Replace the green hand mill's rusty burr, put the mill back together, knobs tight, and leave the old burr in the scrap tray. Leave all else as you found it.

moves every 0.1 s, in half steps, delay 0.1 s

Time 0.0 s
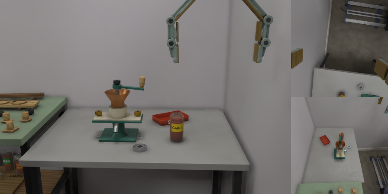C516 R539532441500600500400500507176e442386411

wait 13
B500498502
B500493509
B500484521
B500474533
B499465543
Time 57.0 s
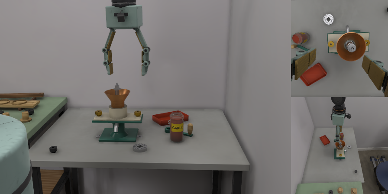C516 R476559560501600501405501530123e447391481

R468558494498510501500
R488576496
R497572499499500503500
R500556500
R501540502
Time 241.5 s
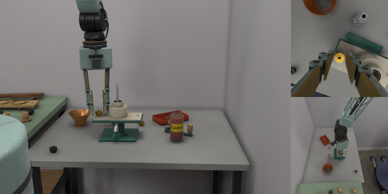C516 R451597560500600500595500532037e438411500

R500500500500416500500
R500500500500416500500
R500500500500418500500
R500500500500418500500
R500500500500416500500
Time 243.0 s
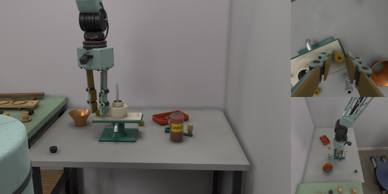C516 R451597560500600500407500537037e438411500

R500500500499418498500
R500500500500418500500
R500500500500416500500
R500500500500416500500
R500500500500418500500
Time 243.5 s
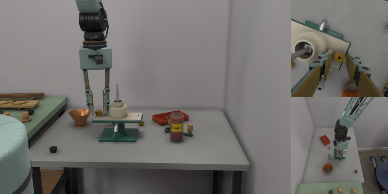C516 R451597560500600500405500468037e437411500

R502500499500418500500
R500500500500416500500
R500500500500416500500
R500500500500418500500
R500500500500418500500
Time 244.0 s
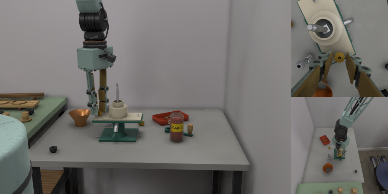C516 R451597560500600500455500411037e438411500

R500500500499418498500
R500500500499418498500
R500500500500416500500
R500500500500416500500
R500500500500418500500
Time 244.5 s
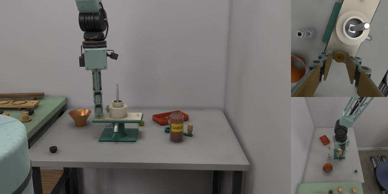C516 R451597560500600500531500405037e437411500

R500500500500418500500
R500500500500416500500
R500500500500416500500
R500500500500422500500
R500500500500450500500
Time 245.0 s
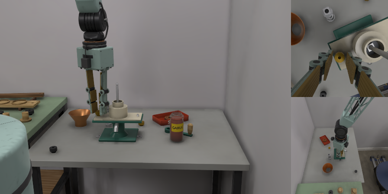C516 R451597560500600500589500454037e437411500

R500498500500482500500
hold
R500500500500500500463
hold
hold
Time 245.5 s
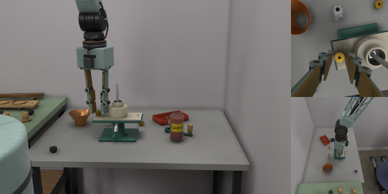C516 R451597560500600500592500462036e437411500

hold
hold
hold
hold
hold
R500500500500536500500
